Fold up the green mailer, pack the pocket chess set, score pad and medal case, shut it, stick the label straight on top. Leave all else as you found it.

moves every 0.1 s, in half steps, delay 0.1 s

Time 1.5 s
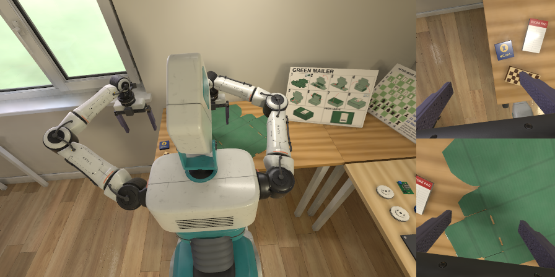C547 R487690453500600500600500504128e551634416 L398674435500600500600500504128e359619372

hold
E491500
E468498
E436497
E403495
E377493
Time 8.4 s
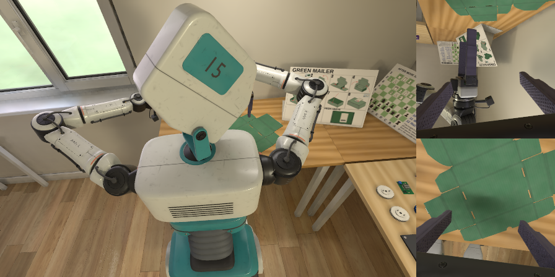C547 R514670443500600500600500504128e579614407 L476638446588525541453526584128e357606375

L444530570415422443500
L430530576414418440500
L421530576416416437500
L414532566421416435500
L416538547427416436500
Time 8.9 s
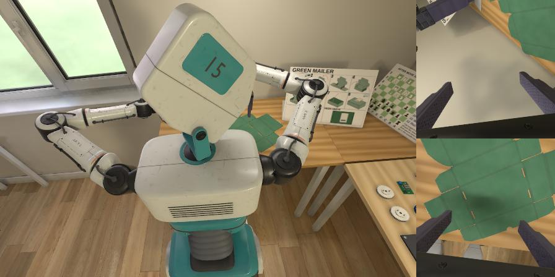C547 R514670443500600500600500504128e579614407 L458647467554535577466592482128e358608378

L423544523430416439500
L432552501433418443500
L438556480436422449500
L448556460440424456500
L460550446441428461500e512500515
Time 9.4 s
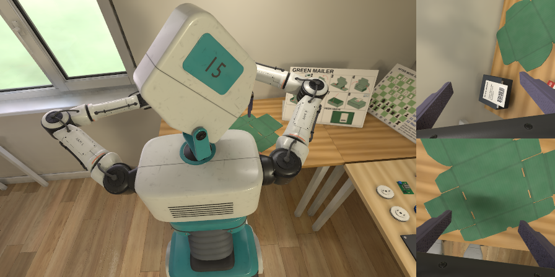C547 R514670443500600500600500504128e579614407 L440659469522563575542563435128e360609381

L470546435444432469500e511506517
L476538427447436475500e509502513
L484528422451442482500e509502513
L488520422455448486500e511504514
L492514424458454490500e508502511
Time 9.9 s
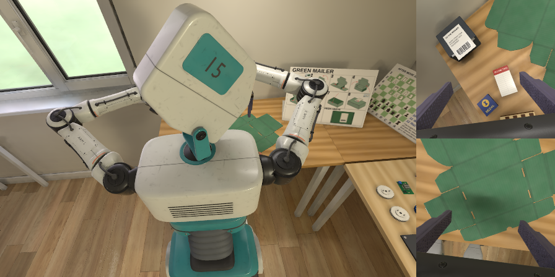C547 R514670443500600500600500504128e579614407 L431670449505592539592511463128e363610385

L493506429462460494500e506504510
L495500435466468496500
L498498443471472499500
L498496452478476500500
L498494461481482502500
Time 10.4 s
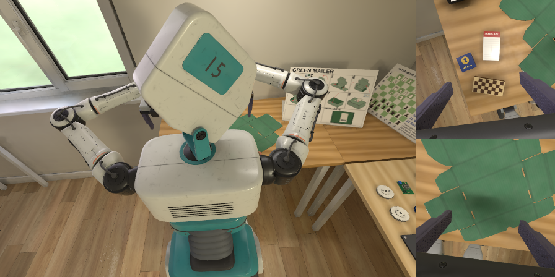C547 R514670443500600500600500504128e579614407 L430671432501599512600500493128e364611387

L497494471484488501500e504506506
L498496481489492499500
L500500491496496500500
hold
L500500500
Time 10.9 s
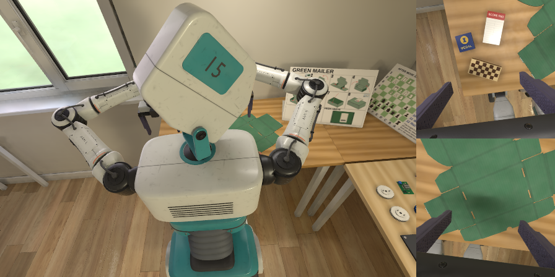C547 R514670443500600500600500504128e579614407 L429670425500600500600500504128e364611388

hold
hold
E505500
E523499
E552498
E585497
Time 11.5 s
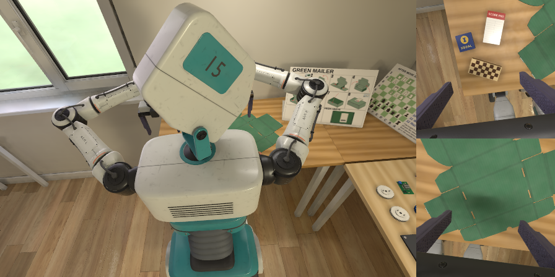C547 R514670443500600500600500504128e579614407 L429670425500600500600500504128e364611388

E614497
E634496
E643496
E639496
E623496
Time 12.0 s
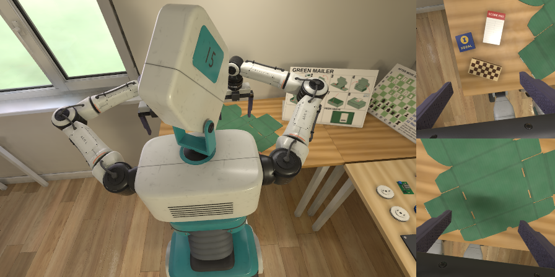C547 R514670443500600500600500504128e579614407 L429670425500600500600500504128e364611388

E597497
E562498
hold
hold
hold
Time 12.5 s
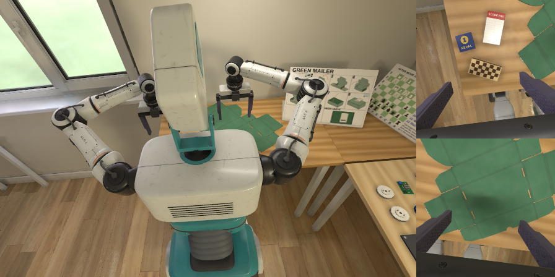C547 R514670443500600500600500504128e579614407 L429670425500600500600500504128e364611388

hold
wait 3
B500500498
B500500493
B500500486
B500500479
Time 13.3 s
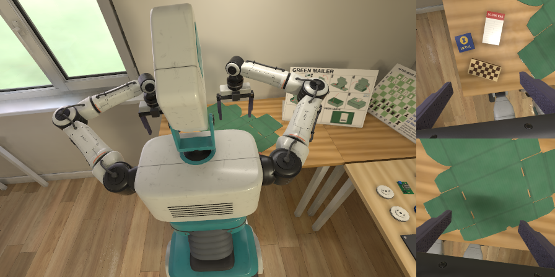C547 R515670442500600500600500502128e580614405 L431670425500600500600500502128e366611390

R502500500 L502500500 B500500472
B500500466
B500500460
B500500454
R502500500 B500500448
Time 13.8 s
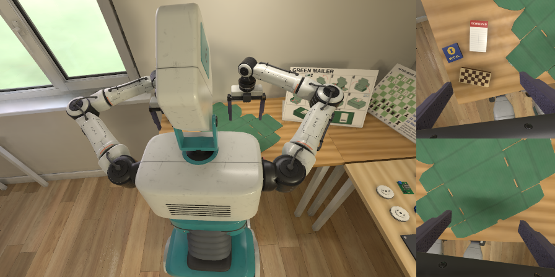C547 R528670438500600500600500491128e588614394 L442670430500600500600500492128e373611402

B500500443
L502500500 B500500439
R500500498 B500500435
B500500431
B500500427
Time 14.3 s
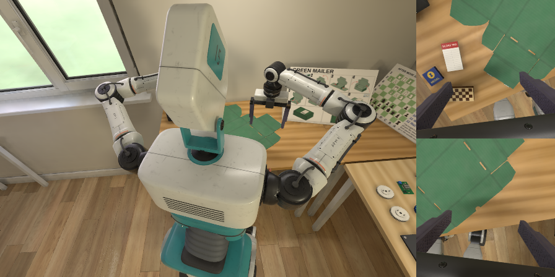C547 R554670422500600500594500467128e603614362 L469670437500600500594500467128e398611428

B500500423
L500500500500502500500 B500500421
B500500419
B500500418
B500500417
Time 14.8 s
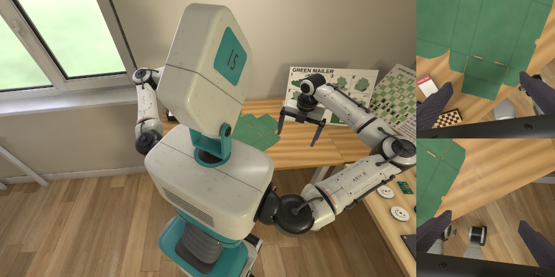C547 R579670396500600500580500440128e608614323 L502670435500600500580500440128e433611449

B500500417
B500500417
B500500417
B500500419
B500500421
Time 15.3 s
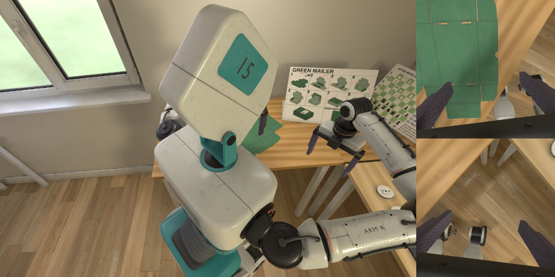C547 R595670365500600500560500420128e603614291 L532670424500600500559500419128e465611457

B500500423
B500500426
B500500429
B500500433
B500500437
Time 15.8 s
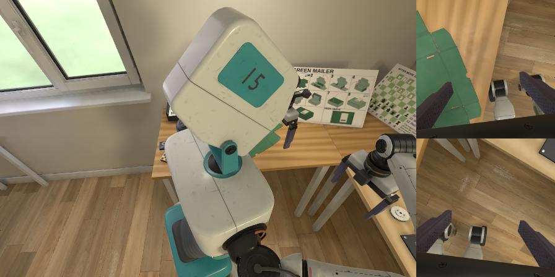C547 R601670330500600500534500406128e587614257 L558670405500600500534500406128e503611456

B500500442
B500500448
B500500453
B500500458
B500500464
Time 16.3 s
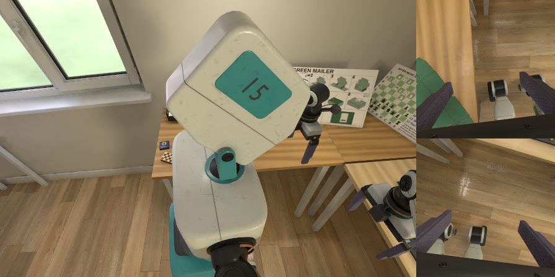C547 R599670304500600500513500401128e570614236 L573670387500600500513500401128e531611448

B500500471
R502500502 L500500502500498500500 B500500478
B500500484
R500500502 L500500502 B500500490
hold
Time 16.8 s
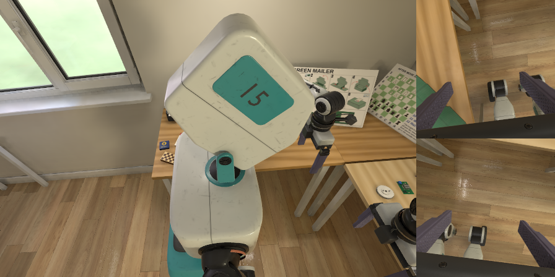C547 R597670292500600500503500400128e560614228 L579670377500600500503500400128e543611442

hold
hold
B503500500
B512500499
B523500499
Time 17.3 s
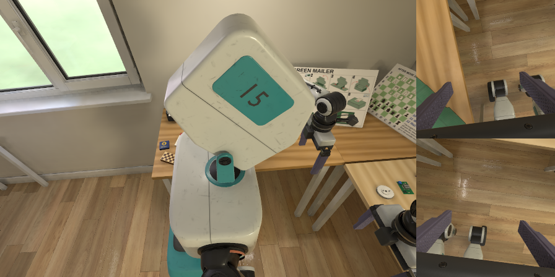C547 R596670292500600500502500400128e560614227 L580670376500600500502500400128e544611442

B533500500
B542500501
B549500500
B556500500
B561500500
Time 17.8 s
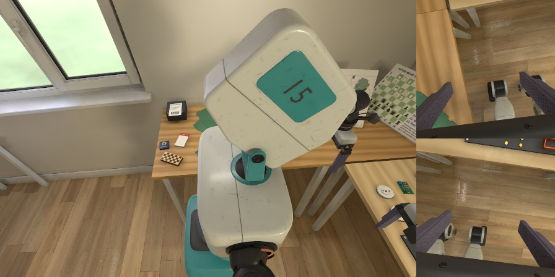C547 R619670292500600500502500400128e585614228 L602670377500600500502500400128e569611442

B565500500
B566500500
B566500501
B564500501
B561500500
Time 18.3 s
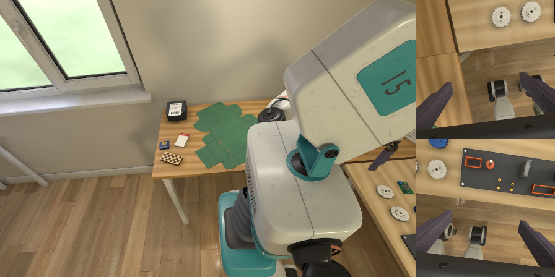C547 R651670293500600500502500400128e615614228 L635670377500600500502500400128e598611443

B556500500
B550500500
B542500500
B533500500
B522500500
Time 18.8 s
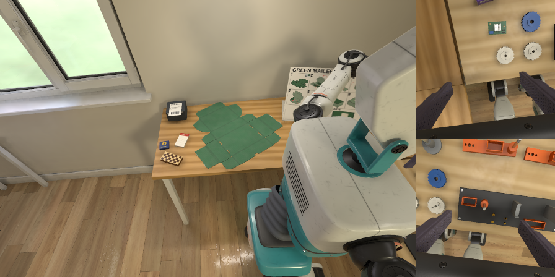C547 R681670294500600500502500400128e644614229 L664670378500600500503500400128e628611444

B512500500
B504500501
B500500505
B499500510
B501500515
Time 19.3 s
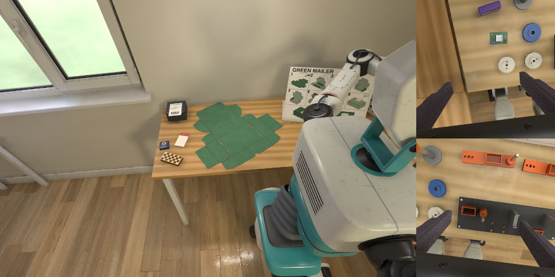C547 R688670294500600500503500400128e651614230 L670670379500600500503500400128e634611444

B502500521
B502500526
R500500502 L500500502 B501500531
B501500537
B502500542
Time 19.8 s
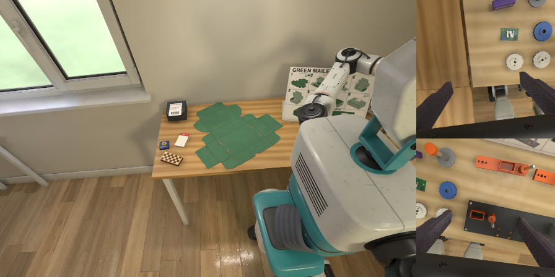C547 R691670306500600500513500401128e663614240 L665670389500600500513500401128e620611451

B502500546
B502500550
L498500500 B502500555
B503500559
B503500563
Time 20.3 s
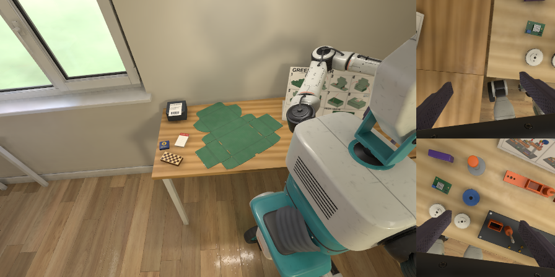C547 R694670330500600500532500405128e680614260 L653670406500600500532500405128e596611458

R501500503 L499500502 B503500567
B503501570
B503501572
B503500575
B503500578
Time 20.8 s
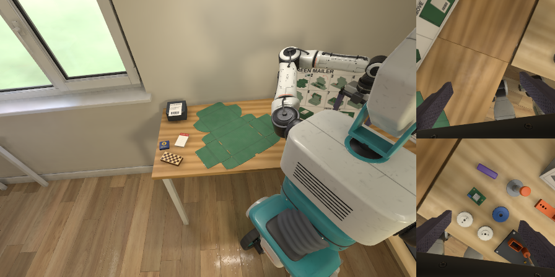C547 R691670363500600500556500417128e696614293 L631670425500600500556500417128e562611460

B503500580
B503500581
B503500583
B503501584
B503501585
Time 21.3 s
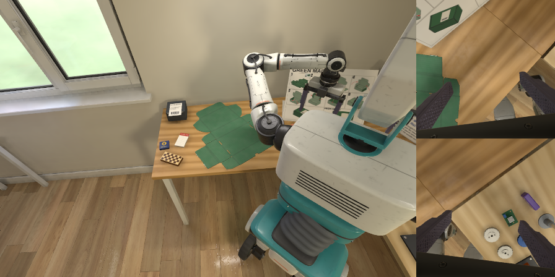C547 R678670395500600500576500435128e702614325 L604670438500600500577500436128e531611454

B504500585
B504500585
B503500584
B503500583
B503500582
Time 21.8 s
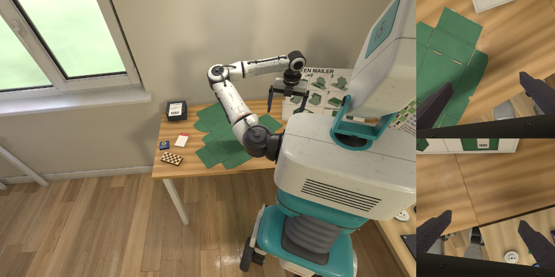C547 R653670426500600500593500464128e698614367 L569670443500600500593500464128e494611434

B503500581
B503500579
B503500577
B503501574
B503501571
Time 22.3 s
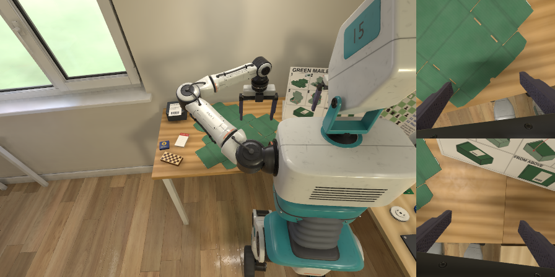C547 R618670448500600500600500496128e678614411 L533670435500600500600500497128e463611400

B503500568
B503500565
B503500562
B502500558
B502500553
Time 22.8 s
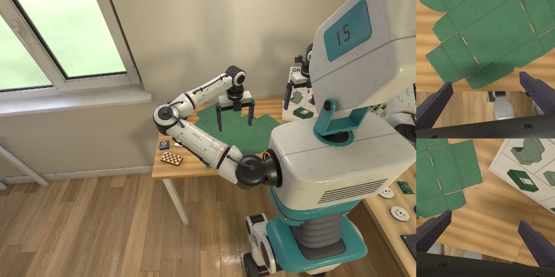C547 R591670456500600500598500519128e661614431 L511670424500600500598500520128e452611377

R502500499 B502500548
L502500501 B502500544
B501500539
B501500534
B501500529
